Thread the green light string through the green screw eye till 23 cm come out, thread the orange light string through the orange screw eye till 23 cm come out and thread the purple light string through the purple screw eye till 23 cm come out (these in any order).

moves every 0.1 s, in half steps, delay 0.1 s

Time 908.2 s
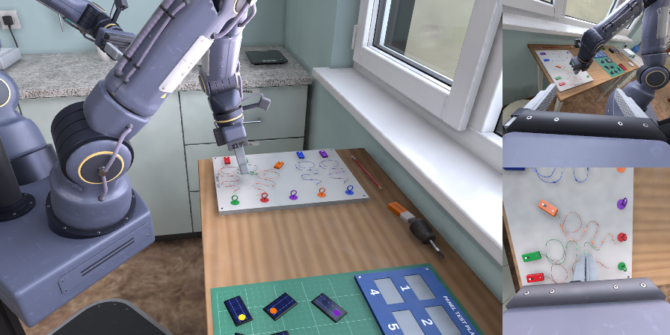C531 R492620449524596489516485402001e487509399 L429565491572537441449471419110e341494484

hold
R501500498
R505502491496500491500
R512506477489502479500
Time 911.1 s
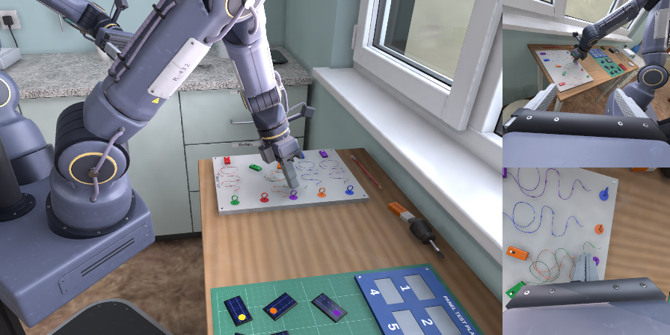C531 R522622437534594494535481408001e488510390 L429565491572538441449471419110e341494484

R530500501500492504500
R528500503501492505500
R527500502502494504500
R516500500
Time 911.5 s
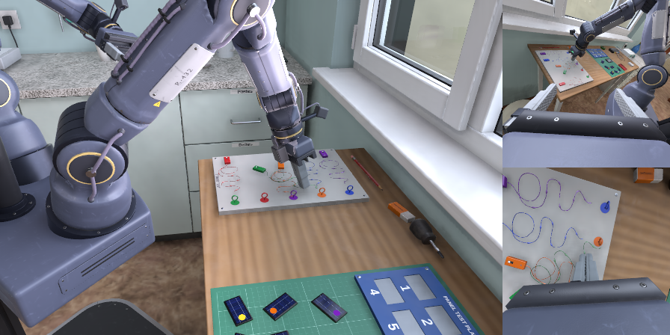C531 R529623438531595495541483410001e491512388 L429565491572538441449471419110e341494484

R504498500500498500500
R498498499
hold
hold
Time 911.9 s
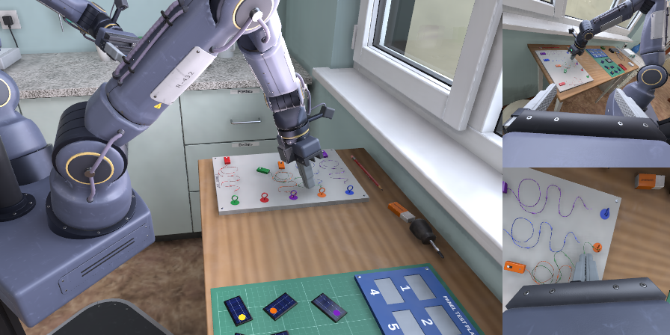C531 R531623438530595496542483411001e491513388 L429565491572538441449471419110e341494484

hold
hold
hold
R493480500510488503500
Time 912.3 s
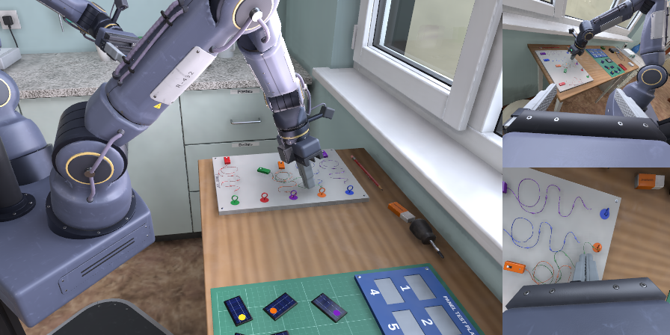C531 R531623438530595496542483411001e491513388 L429565491572538441449471419110e341494484

R486464503518478506500
R476464502516474505500
R466476503511476504500
R455488501506478501500
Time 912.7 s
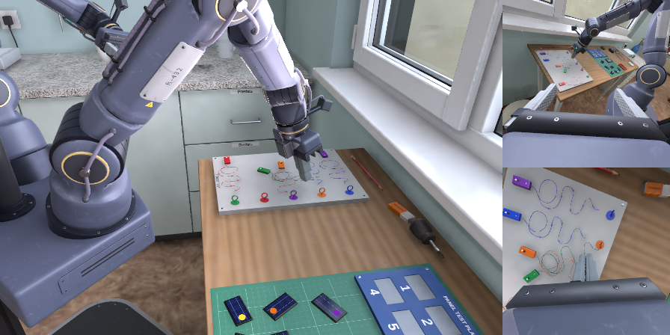C531 R526617439526596511557494418001e486508380 L429565491572537441449471419110e341494484

R450496498504480500500
R452504499503480502500
R461512500503482502500
R472524500508486502500
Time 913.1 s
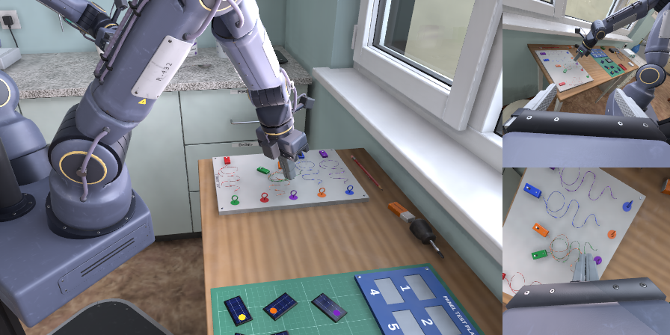C531 R517618439523596517568496427001e482506378 L429565491572538441449471419110e341494484

R483532501512490503500
R492534502511494502500e523520493
R496528500508496502500e522520494
R498514499
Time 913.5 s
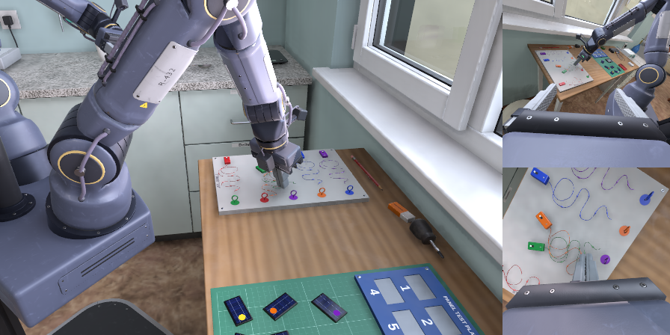C531 R515624440521595524572502430001e485508378 L429565491572538441449471419110e341494484

hold
hold
hold
R498500499
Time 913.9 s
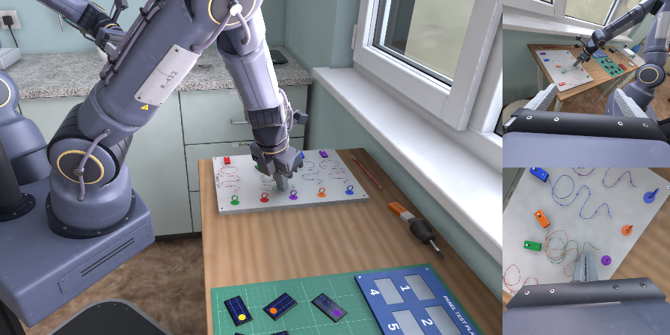C531 R515625439520595525572503431001e486509377 L429565491572538441449471419110e341494484

hold
hold
hold
R504496498494500499500
R510494494490500497500
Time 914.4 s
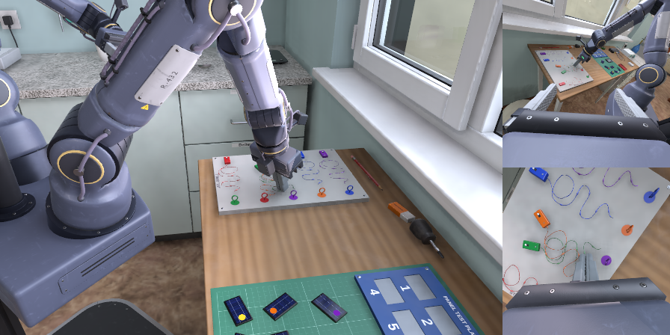C531 R515625439520595525572503431001e487509378 L429565491572538441449471419110e341494484

R511498493497500498500
R510500494506500501513
R507500497508500502500
hold
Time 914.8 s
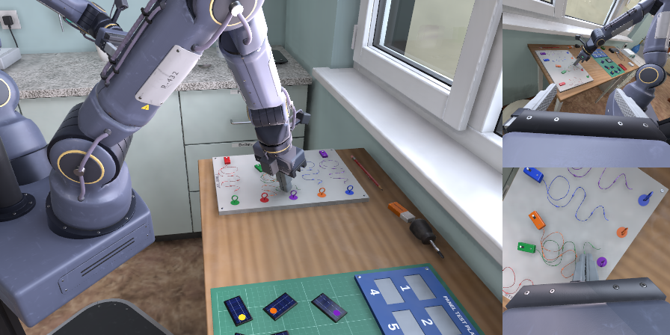C531 R518625438521595524572502431001e487510376 L429565491572538441449471419110e341494484

hold
hold
hold
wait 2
R498476499504512505500
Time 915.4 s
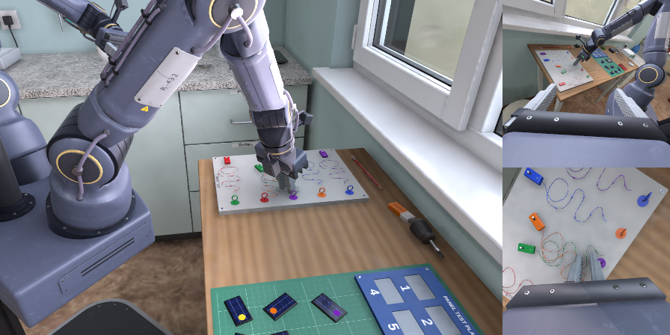C531 R518625438520595525572503431014e487510376 L429565491572538441449471419110e341494484

R497454498507524511500
R489454496508528514500
R479470492507528516500
R472484488507528516500
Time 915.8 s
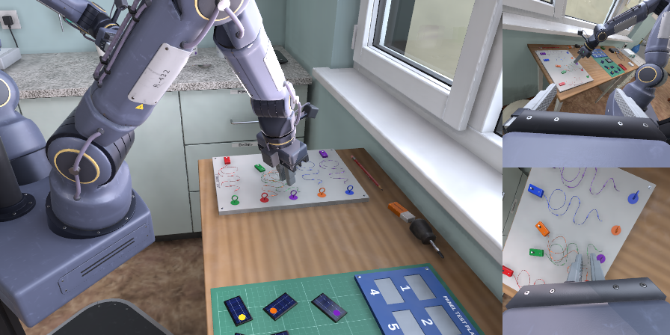C531 R516618438517595526560511421014e481506373 L429565491572537441449471419110e341494484

R470492484509534517500
R478498489511560521500
R491500495514590527500
R498498499516606533500
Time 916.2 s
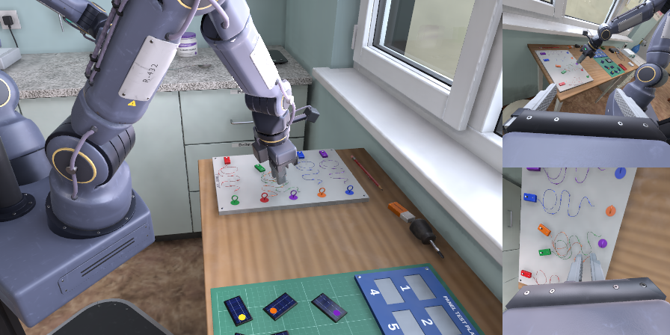C531 R512617436514595528527524406014e478503373 L429565491572538441449471419110e341494484

R500498500516610533500
R500498500514610532500
R498498499514608532500
R498498499516610533500
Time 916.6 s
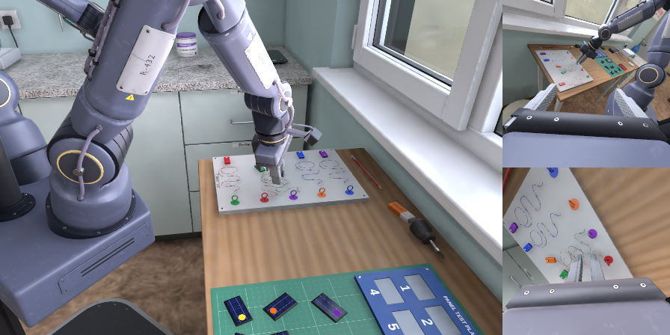C531 R512617436514595528448531421014e476501377 L429565491572538441449471419110e341494484

R498498499516610533500
R498498499516610533500
R498498499516610533500
R498500499514608532500
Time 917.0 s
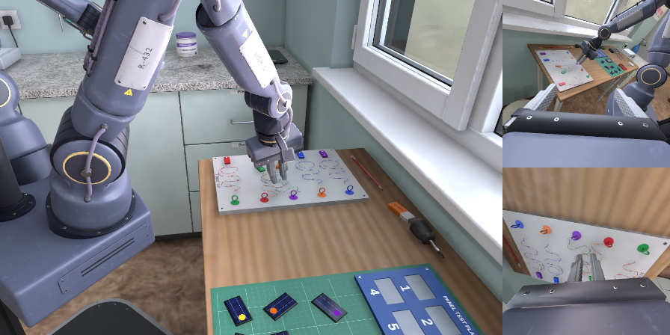C531 R512617436513595528405520477014e475500380 L429565491572538441449471419110e341494484

R498500499513602529500
R498498499508564518500
R498498499505524508500
R499498497502504501500
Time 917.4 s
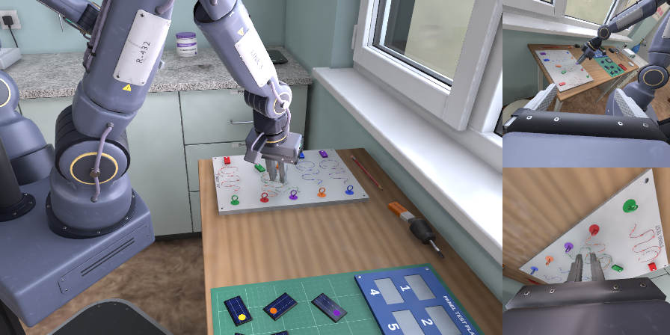C531 R512617436514595527409501542014e473499383 L429565491572538441449471419110e341494484

hold
R498498499
R497502501
R498512499507502497500
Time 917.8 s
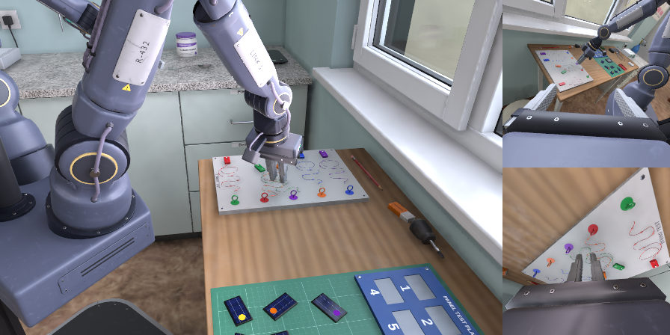C531 R512617436514595528410500544014e473499383 L429565491572538441449471419110e341494484

R499524497514506492500
R499530497517508491500
R498530499517506491500
R498524499510504494500
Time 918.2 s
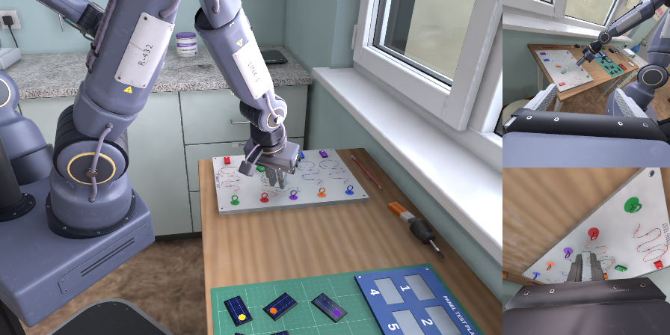C531 R512622436519592535412500548014e478502381 L429565491572538441449471419110e341494484

R498516496
R498508499
R498506499
R500504500
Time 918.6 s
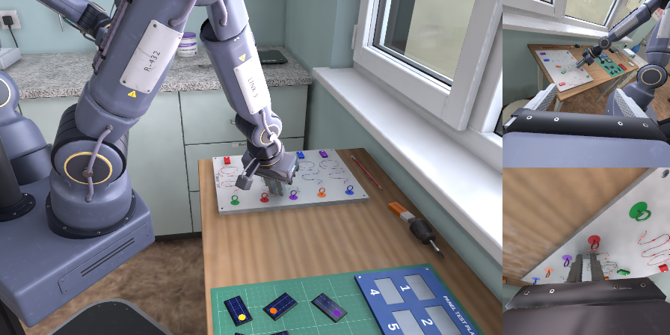C531 R512625435521590538413500549014e480503382 L429565491572538441449471419110e341494484

R498504499
hold
hold
R498504499500500500486
hold
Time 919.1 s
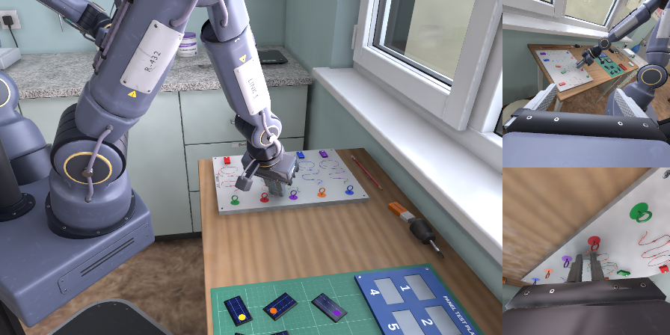C531 R512625435521590538413500549014e480503382 L429565491572537441449471419110e342494484

hold
R501504498
R500502500
R493498508
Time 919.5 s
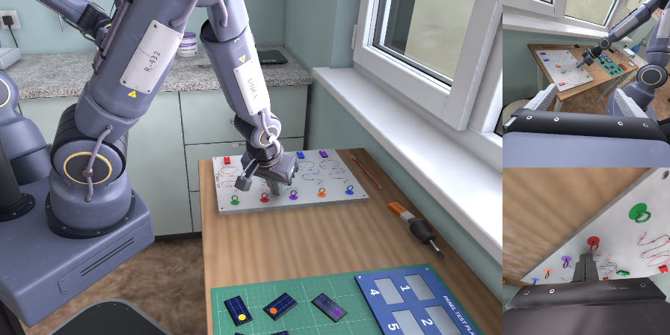C531 R512625436521590538413500549001e480503382 L429565491572537441449471419110e341494484

R484494516
R474490520
R472486516
R479468511500496500500
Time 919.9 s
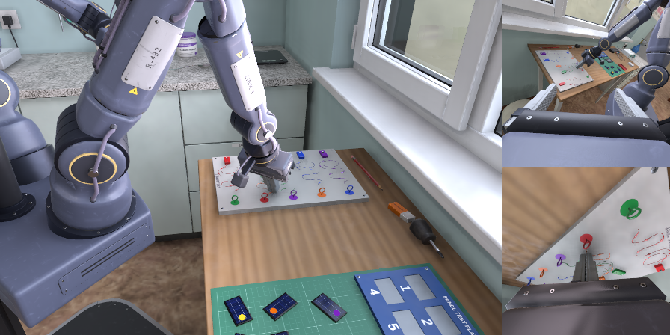C531 R508624439521590538413500549001e477501386 L429565491572538441449471419110e341494484

R490448506500490500500
R503440499498486499500
R516448496497484501500
R539466493497478501500
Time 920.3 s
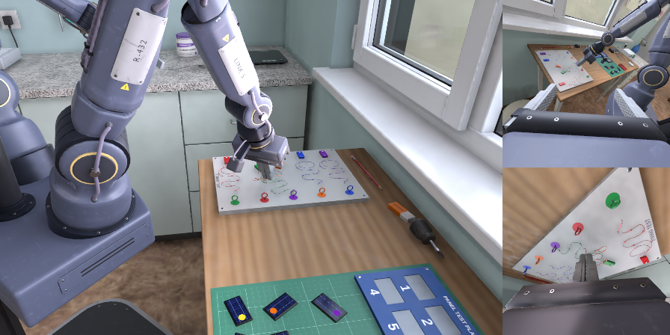C531 R507614440519590539409501542001e470497379 L429565491572537441449471419110e341494484

R558484488497474501500
R574496486497472501500
R578500486497472501500
R579502484497470501500
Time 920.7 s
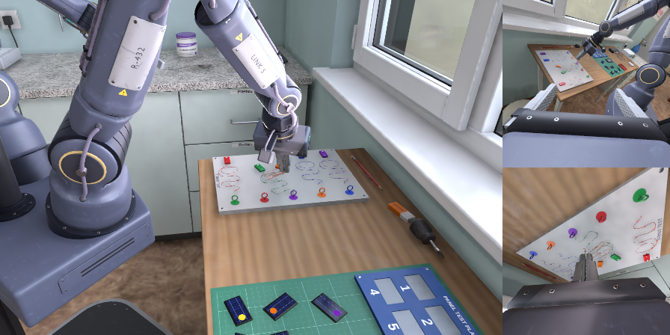C531 R520611437511591539403501525001e477502375 L429565491572537441449471419110e341494484

R575500484497470501500
R572492485497468501500
R565490488496466500500
R540504503496474500500
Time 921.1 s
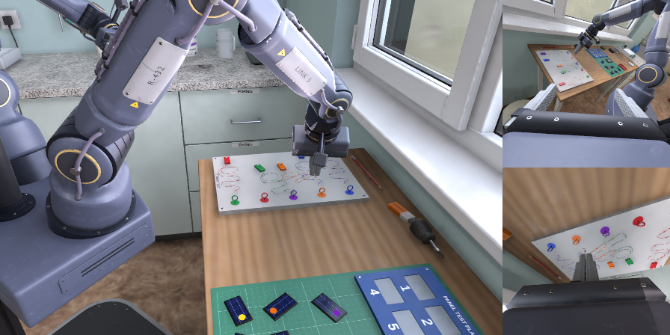C531 R536611434501592539400500502001e487510374 L429565491572538441449471419110e341494484

R510522522498486499500e533530508
R491534534
R485536537
R482538538
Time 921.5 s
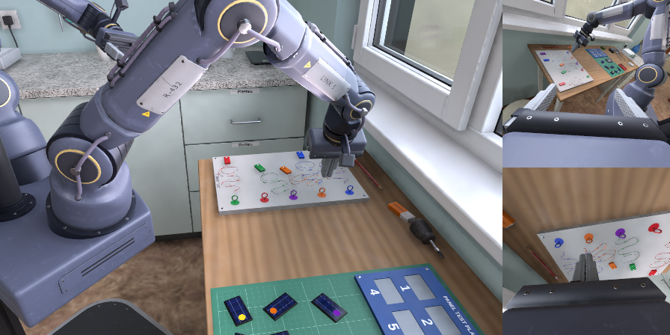C531 R539616439497593537400500492001e492516377 L429565491572538441449471419110e341494484

R483534532
R490520517
R496504507500500500500
hold
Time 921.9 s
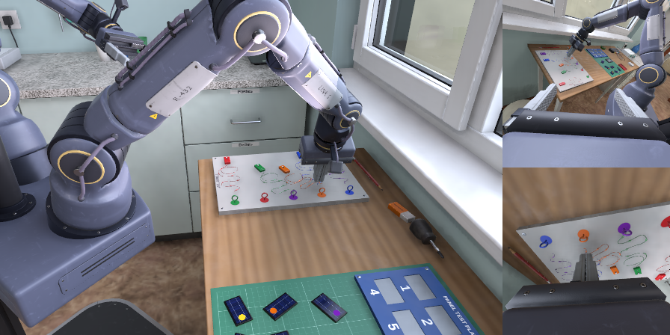C531 R536622444497593537400500493001e495518379 L429565491572538441449471419110e341494484

R498498499
hold
hold
hold
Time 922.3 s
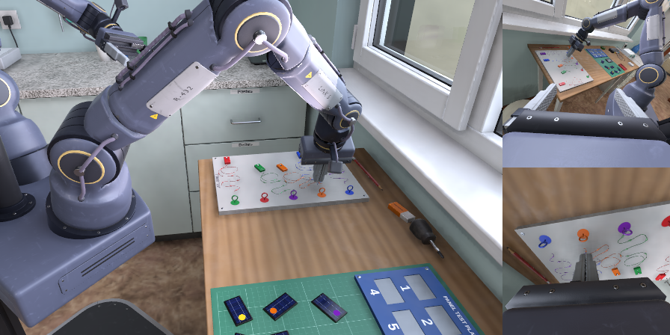C531 R536622445497593537400500492001e495518379 L429565491572538441449471419110e341494484

R498506496511500502500
R497512493520500502500
R497510489520500502500
R499504490513500501500
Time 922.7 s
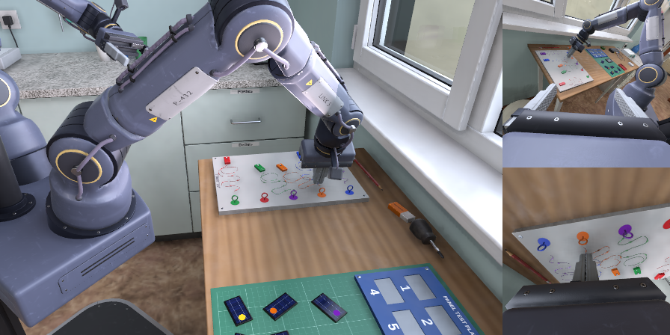C531 R536624444496589545400499492001e496521374 L429565491572538441449471419110e341494484

R502498489
R504494489
R505490484
R501490482
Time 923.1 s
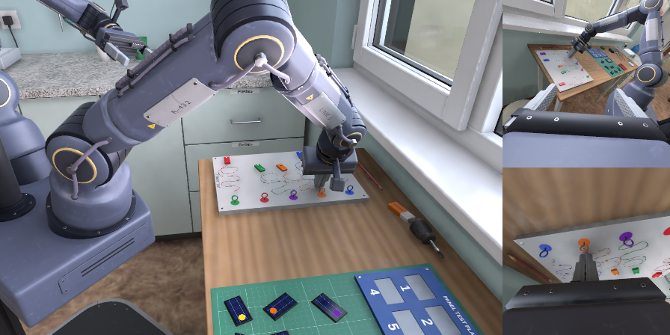C531 R537623441496587548400499493001e496522371 L429565491572538441449471419110e341494484

R500492481
R499494483
R498496487
hold
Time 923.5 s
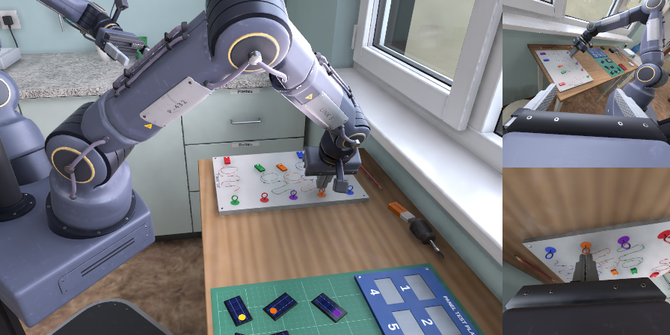C531 R537622438496587548400499493001e495521369 L429565491572538441449471419110e341494484

hold
R498498499500500500525
hold
hold
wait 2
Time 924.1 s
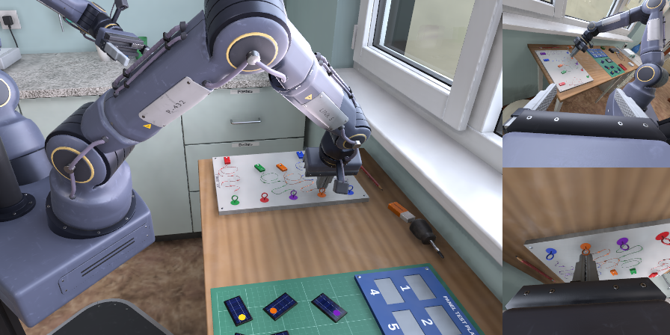C531 R537622437496587548400499492012e495521369 L429565491572538441449471419110e341494484

hold
R497498501
hold
hold
hold
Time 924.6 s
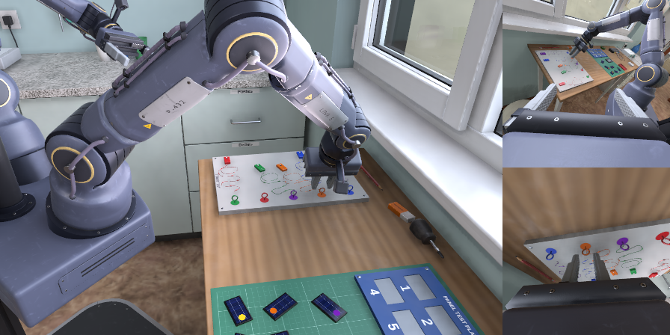C531 R537622438496587548400499492026e495521369 L429565491572538441449471419110e341494484

hold
R498500492488494493500
R499502486476490486500
R500502484469488482500
R499502483471488483496
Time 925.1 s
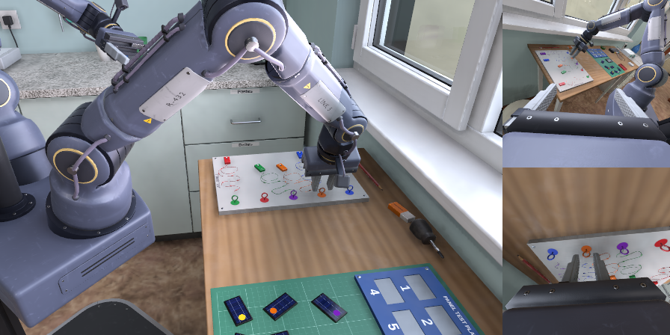C531 R537623435500593536401506486026e493517375 L429565491572538441449471419110e341494484

R500504481471488483500
R500506481468488483500
R501506482468488483500
R500504484471488483500
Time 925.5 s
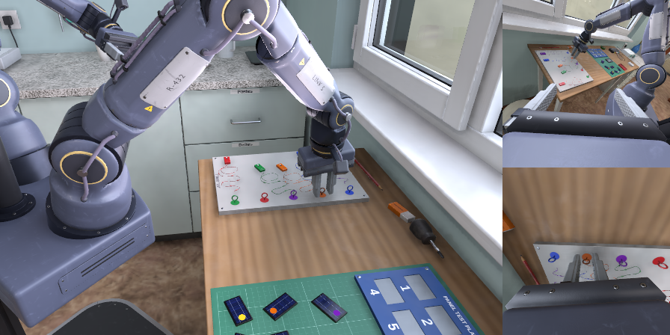C531 R538624432509598515404513476022e491512384 L429565491572538441449471419110e341494484

R500502488481492489500
hold
hold
R498498499500500500478
